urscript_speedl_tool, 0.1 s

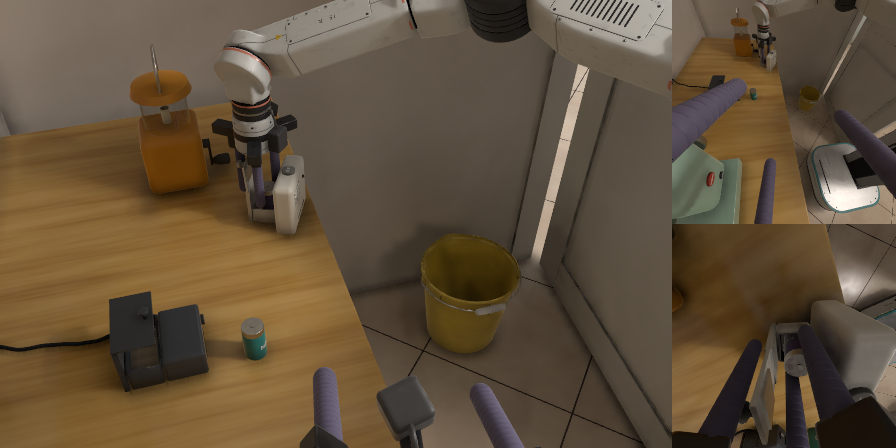R -147 716 929, 0 100 -3, 82 2 58, 52. L 37 426 264, -6 44 89, 93 -30 21, 116. Camera 765, -1 65 76, 100 2 0

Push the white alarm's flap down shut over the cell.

speedl(in_tool([0.009, -0.003, -0.057, 0.00, 0.00, 0.00]), a=5) # right
rq_move(141) # right
speedl(in_tool([0.000, 0.000, 0.000, 0.00, 0.00, 0.00]), a=5) # left
rq_move(0) # left
